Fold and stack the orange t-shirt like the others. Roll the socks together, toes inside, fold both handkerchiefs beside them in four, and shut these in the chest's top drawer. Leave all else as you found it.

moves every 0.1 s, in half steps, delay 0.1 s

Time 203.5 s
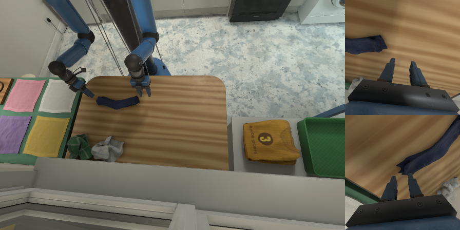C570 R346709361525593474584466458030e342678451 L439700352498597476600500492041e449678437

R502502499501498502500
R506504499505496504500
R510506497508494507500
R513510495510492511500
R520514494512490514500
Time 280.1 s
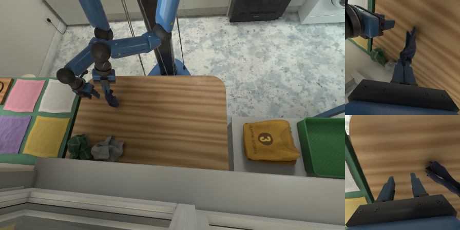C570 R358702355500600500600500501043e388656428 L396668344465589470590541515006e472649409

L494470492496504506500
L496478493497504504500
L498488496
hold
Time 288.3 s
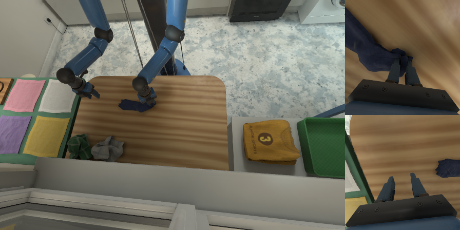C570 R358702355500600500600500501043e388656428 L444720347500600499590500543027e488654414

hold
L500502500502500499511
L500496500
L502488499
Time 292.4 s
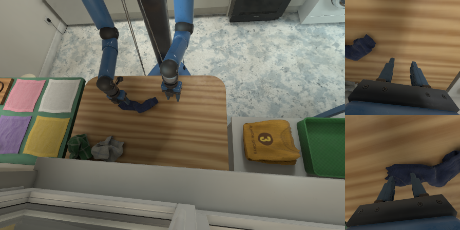C570 R401715348500600500599500486043e396657428 L481695341497599487597500475044e500657424

R500514500500510500500
R500518500500510500500
R502522499500512500500
R502518499
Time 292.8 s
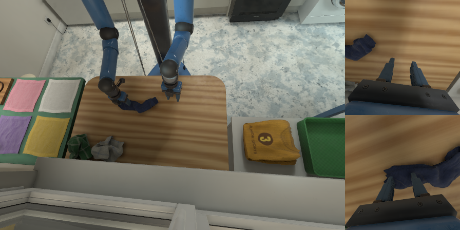C570 R401719348500600500598500479046e396657428 L481695341497599487597500475044e500657424

R500512500
R500508500
R500508500
R500508500
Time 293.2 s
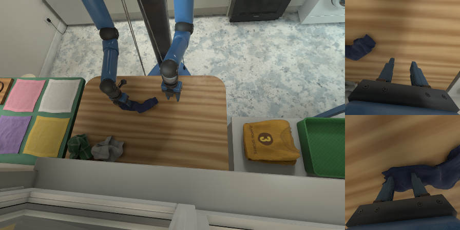C570 R401721348500600500597500477046e396656427 L481695341497599487597500475044e500657424

hold
hold
R500508500500500500493
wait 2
R499508503500500500504
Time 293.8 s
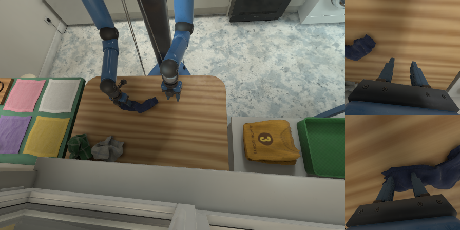C570 R401721348500600500597500477046e396656427 L481695341497599487597500475044e500657424

hold
hold
R499508503502500499494
hold
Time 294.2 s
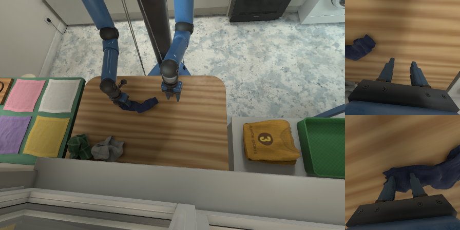C570 R402721348500600499597500477040e396657427 L481695341497599487597500475044e500657424

hold
hold
R499508503501500502497
hold
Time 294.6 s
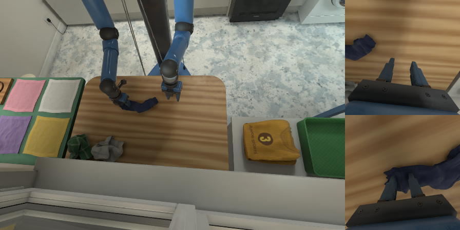C570 R401721348500600500597500477031e396656427 L481695341497599487597500475044e500657424

R499508503500500500495
hold
R499506503502500499493
hold
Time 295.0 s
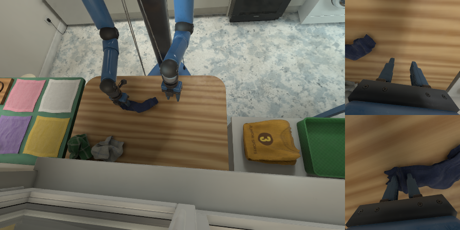C570 R401721348500600499597500477020e396657427 L481695341497599487597500475044e500657424

R500506500500500500493
hold
R499506503
R499506503501500502495
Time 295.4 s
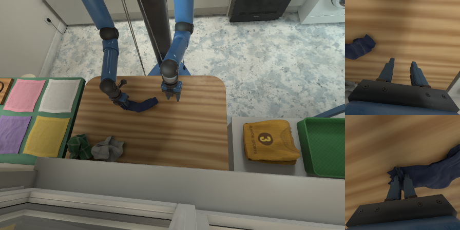C570 R402721348500600499597500477013e396657427 L481695341497599487597500475044e500657424

hold
R501506502502500499500
hold
hold
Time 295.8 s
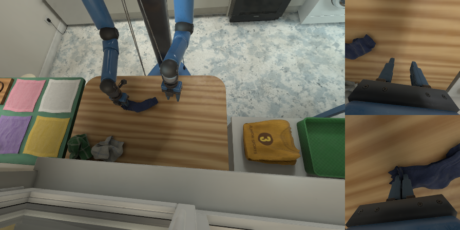C570 R402721348500600500597500476008e396656427 L481695341497599487597500475044e500657424

hold
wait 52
R501496502500500500500
R501484502498500501500
R502474499496500502495
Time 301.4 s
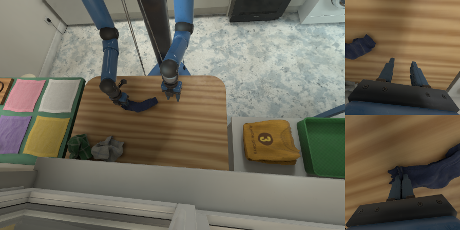C570 R402720348500600500597500476008e396657427 L481695341497599487597500475044e500657424

R501466497496500500500
R501458497494500501500
R499454498494500501500
R497450495492498502500
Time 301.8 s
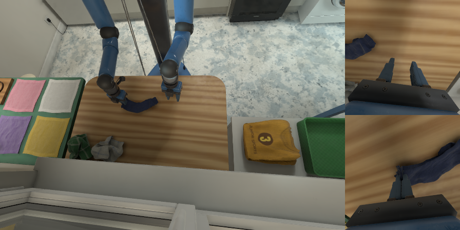C570 R402712347499600495597500476005e396657429 L481695341497599487597500475044e500657424

R495448494490500503500
R494448492490500503500
R491448491490500503500
R488446490490500503500
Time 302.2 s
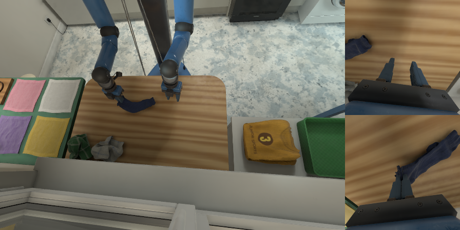C570 R401701346497599488597500477005e396657431 L481695341497599487597500475044e500657424

R488446490488500504500
R487448489488500504500
R486448489488500504500
R486448489489500501500
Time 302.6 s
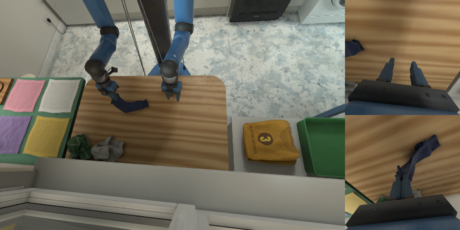C570 R398689343495598480597500476005e396657431 L481695341497599487597500475044e500657424

R484448490489500501500
R481448489488500504500
R479450490488500504500
R477452490490500503500
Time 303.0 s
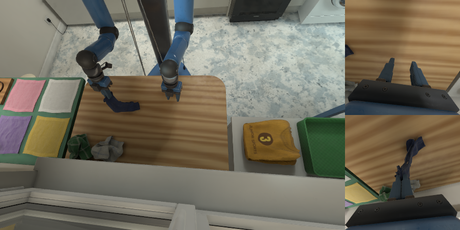C570 R394678341493596471597500476005e395657430 L481695341497599487597500475044e500657424

R475452490490500503500
R473454491490498503500
R475458490490500503500
R479462490490500503500
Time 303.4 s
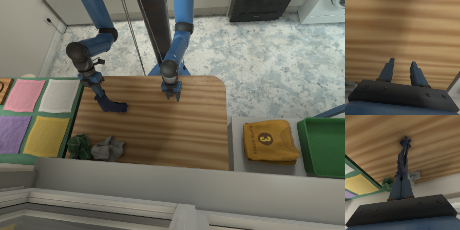C570 R388667339492593464597500477005e395657428 L481695341497599487597500475044e500657424

R483468493492500502500
R485474497494500501500
R487480497
R494488496
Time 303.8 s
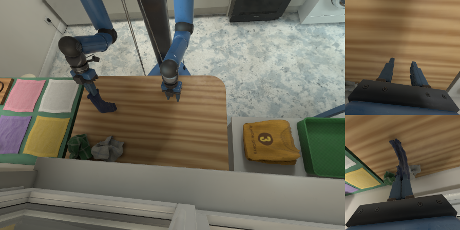C570 R385661338490591459597500476005e394656425 L481695341497599487597500475044e500657424

hold
R500500500
hold
hold
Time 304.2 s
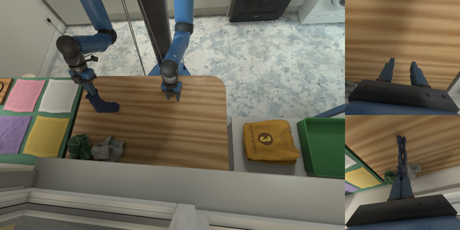C570 R384660338490591459597500476005e393656424 L481695341497599487597500475044e500657424

hold
hold
hold
hold
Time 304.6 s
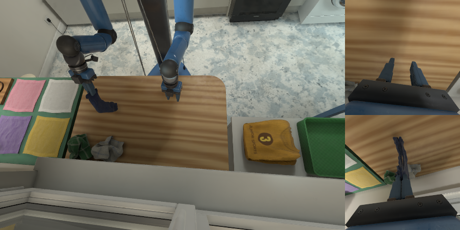C570 R384660338490591459597500476005e393656424 L481695341497599487597500475044e500657424

hold
hold
hold
hold
